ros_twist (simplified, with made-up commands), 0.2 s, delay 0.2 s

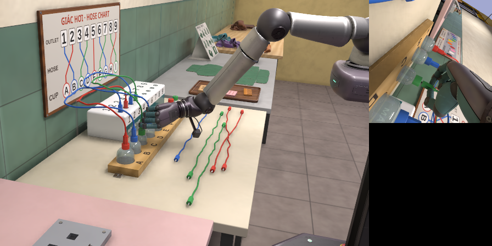R 769 228 102, 98 0 -22, 0 100 0, 2, tips 16 34 106, 18 58 108, 7 45 63, -10 43 55, -22 42 50. Base. Camera 368 1385 566, 19 -92 -35, -97 -23 6

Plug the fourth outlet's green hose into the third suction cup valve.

twist: {linear: {x: 0.003, y: 0.002, z: -0.017}, angular: {x: 0.00, y: 0.00, z: 0.00}}
gripper: {position: 0.000}
thumb: {thumb_x: 0.000, thumb_y: 0.000, thumb_z: 0.000}
index: {index_x: 0.000, index_y: 0.000, index_z: 0.000}
middle: {middle_x: 0.000, middle_y: 0.000, middle_z: 0.000}
ring: {ring_x: 0.000, ring_y: 0.000, ring_z: 0.000}
little: {little_x: 0.000, little_y: 0.000, little_z: 0.000}
cmd_vel: {linear: {x: 0.000, y: 0.000}, angular: {z: 0.00}}
